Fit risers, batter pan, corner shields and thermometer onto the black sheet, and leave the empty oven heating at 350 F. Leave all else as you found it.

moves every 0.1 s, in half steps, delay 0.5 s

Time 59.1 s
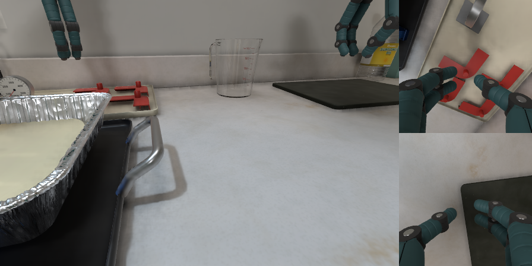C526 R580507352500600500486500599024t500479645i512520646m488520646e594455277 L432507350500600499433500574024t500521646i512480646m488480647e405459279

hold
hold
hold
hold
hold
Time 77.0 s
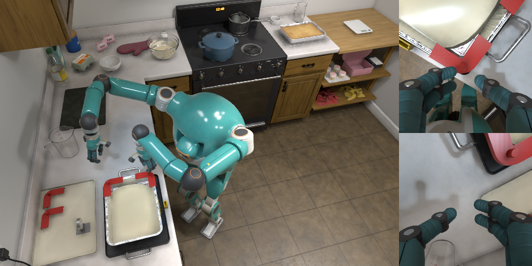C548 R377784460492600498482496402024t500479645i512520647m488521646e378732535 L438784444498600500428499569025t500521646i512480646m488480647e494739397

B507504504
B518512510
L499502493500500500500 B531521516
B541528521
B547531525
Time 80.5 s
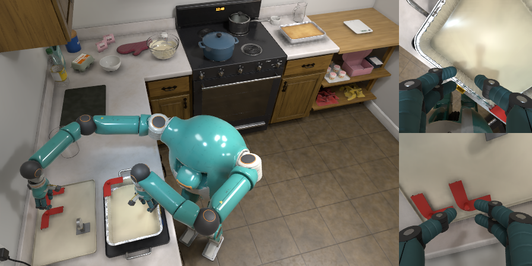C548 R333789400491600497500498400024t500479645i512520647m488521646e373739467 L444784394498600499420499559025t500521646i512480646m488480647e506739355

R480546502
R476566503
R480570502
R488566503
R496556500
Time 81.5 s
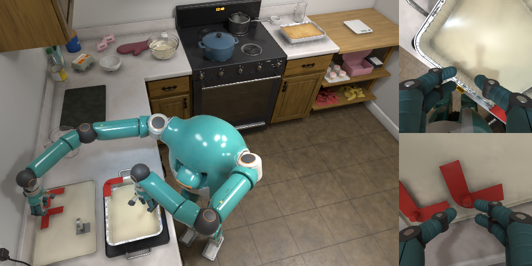C548 R324806400490600497500497400024t500479645i512520647m488521646e373747462 L444784394498600499420499559025t500521646i512480646m488480647e506739355

hold
R499500498t500504500i500496500m500497500 L527500486
Rt500505500i500495500m500496500 L554500473
Rt500505500 L578498459
Rt500499500i500495500m500496500 L588498452
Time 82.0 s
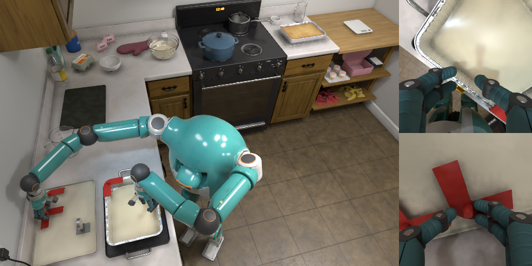C548 R324813400490599497500497400024t500479645i512520647m488521646e372750462 L444784394498600499420499559025t500521646i512480646m488480647e506738355

Ri500499500m500496501 L591500450
Rm500496501 L591500450
Ri500501500m500495500 L594500451
Rm500494500 L593498452
Rm500494500 L591500450
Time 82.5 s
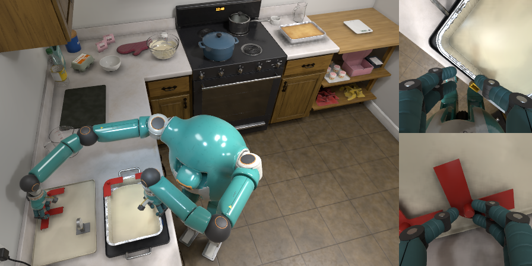C548 R323813400490599497500497400018t500482646i512516647m488517646e373750462 L457784387498600499420499559025t500521646i512480646m488480647e516739349

R500494500m500494500 L588500452
R500470500t500501500i500499500m500497500 L574500461501500497500
R500438500t500506498i500495499m500496498 L555498472
R500412500t500511496i500492497m500494496e504456495 L530500484
R504404500503496501500t500514495i500490496m500491495
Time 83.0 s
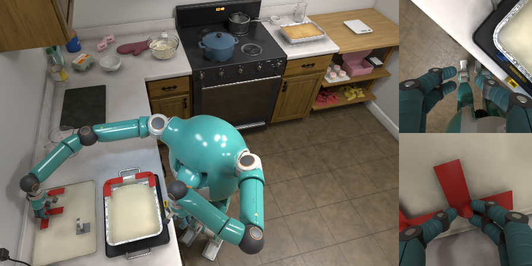C548 R324813400490599497500497400016t500480646i512515647m488511647e372750462 L482784374498600499420499559025t500521646i512480646m488480647e543741340

R528412493502482499500t500502501i500497501m500499501
R556430485500464500500t500498503m500502503
R579460481500450500500t500499503i500500503
R592486478500442500500t500502501i500497501
R596500478502438499500t500504500i500495500
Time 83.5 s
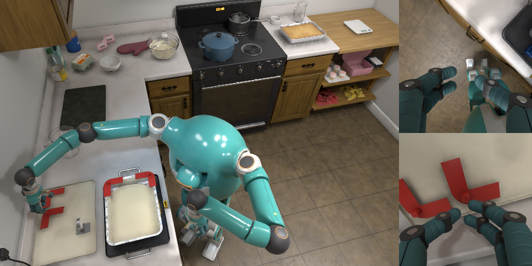C548 R324798400490599497501497400002t500487643i512510645m488503645e373745462 L497784366498600499420499560025t500521646i512480646m488480647e565742340

R596502478500436500500t500505500e499492517
R595502476500436500500e501492509
R597500475502436499500t500503498i500496498m500497498e502496499
R598500477501436497500t500508496i500493497m500493497e501500490
R595502476501438497500t500512494i500490495m500490495e502500487
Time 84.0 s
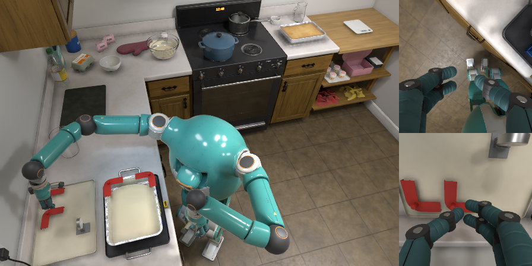C548 R342786395492599494540498409000t500490645i512507647m488504647e373738467 L497784367499600499420500560025t500521646i512480646m488480647e565742340

R595500476500438500500t500505498i500496498m500496498 L500498500
R598502477500438500500t500501500i500499500m500499500
R598500477500436500500t500500501
R597502475502438499500t500501500m500499500
R597500475502438499500t500501499i500499499
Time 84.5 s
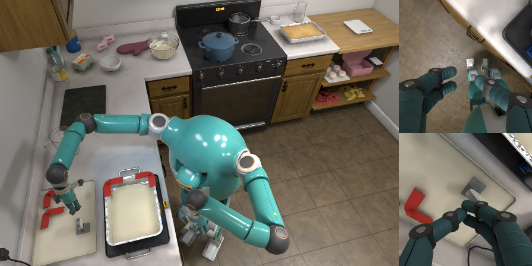C548 R368786389497600491585498447000t500494644i512502646m488502646e373737469 L497784366499600499420500560025t500521646i512480646m488480647e564742340

R595500476502438499500t500501499m500499499e514500452
R595500476500438500500
R597500475500436500500t500502499
R598502477502436499500
R598502477501438497500
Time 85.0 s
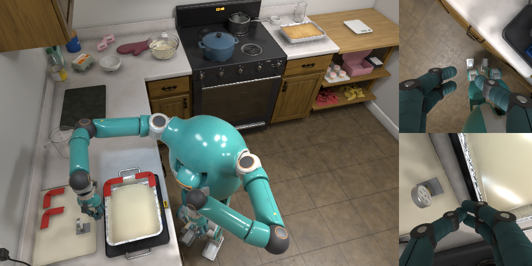C548 R395787383502600491600498503000t500494645i512503646m488503646e374738461 L497784367499600499420500560025t500521646i512480646m488480647e564742340

R597500475499438498500e536502435
R597500475500438500500e540498434
R598500477500436500500
R598502477500436500500
R597500475500438500500
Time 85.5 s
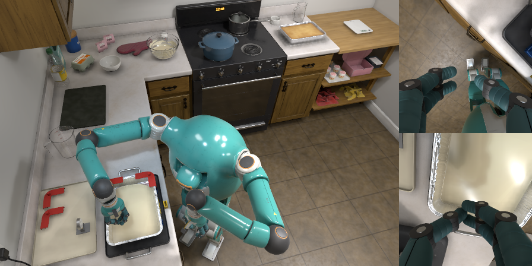C548 R421787376507600495581497559000t500494645i512503646m488503646e380739445 L497784366499600499420500560025t500521646i512480646m488480647e564742340

R595500476500440500500
R579500481499450498500
R557502487499462498500
R531502493500480500500
R510500497500494500500e509492495
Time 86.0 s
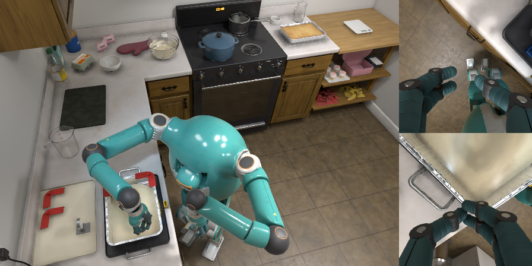C548 R447787370509600500534497594000t500494645i512503646m488503646e391740427 L497784366499600499420500560025t500521646i512480646m488480647e564742340

hold
hold
R472500512500518500500t500501500
R443500525500536500500t500497500i500503500m500503500
R416502536500550500500t500490501i500511501m500511501
